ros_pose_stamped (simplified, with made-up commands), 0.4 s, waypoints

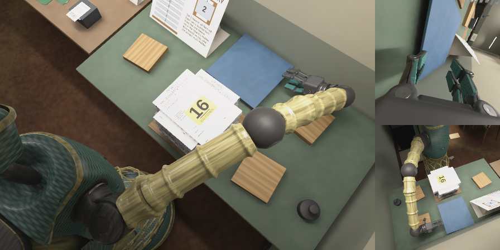R 912 -475 111, 20 86 -46, 9 45 89, 56. Base. Camera 202 -473 1160, 26 24 -93, 53 -84 -7
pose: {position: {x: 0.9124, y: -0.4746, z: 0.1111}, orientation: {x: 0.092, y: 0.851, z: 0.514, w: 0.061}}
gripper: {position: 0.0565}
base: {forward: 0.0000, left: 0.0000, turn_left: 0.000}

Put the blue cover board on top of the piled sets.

pose: {position: {x: 0.9320, y: -0.4663, z: 0.0574}, orientation: {x: 0.086, y: 0.817, z: 0.566, w: 0.062}}
gripper: {position: 0.0301}
